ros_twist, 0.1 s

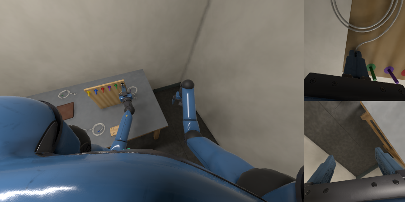R 556 -120 182, 0 0 -100, 0 100 0, 94. L 576 356 239, 85 53 1, -53 85 0, 3. Base. Camera 98 14 894, 52 11 -85, 20 -98 0

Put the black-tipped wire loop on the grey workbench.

right_twist: {linear: {x: 0.000, y: 0.000, z: 0.000}, angular: {x: 0.00, y: 0.00, z: 0.00}}
right_gripper: {position: 0.094}
left_twist: {linear: {x: 0.000, y: 0.000, z: 0.000}, angular: {x: 0.00, y: 0.00, z: 0.00}}
left_gripper: {position: 0.000}
cmd_vel: {linear: {x: 0.000, y: 0.000}, angular: {z: 0.00}}
